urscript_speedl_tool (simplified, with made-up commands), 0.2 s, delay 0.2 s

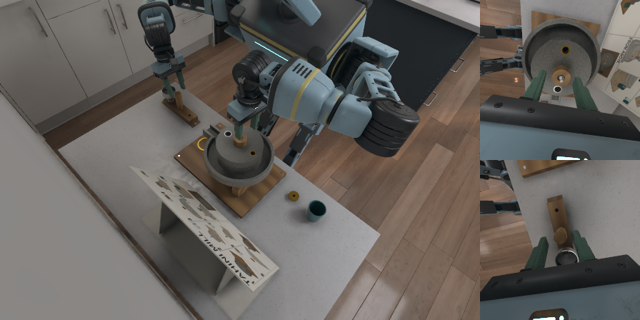R -211 737 837, 19 96 -19, -69 0 -72, 46. L 45 616 535, 0 100 0, -73 0 -68, 50. Base. Camera 864, 4 82 57, 100 -4 0

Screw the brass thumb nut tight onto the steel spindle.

right: speedl(in_tool([-0.015, 0.001, 0.066, 0.00, 0.00, 0.00]), a=5)
right: rq_move(149)
left: speedl(in_tool([0.203, -0.094, 0.108, -0.01, -0.01, 0.43]), a=5)
left: rq_move(116)
set_base([0.000, 0.000, 0.00])
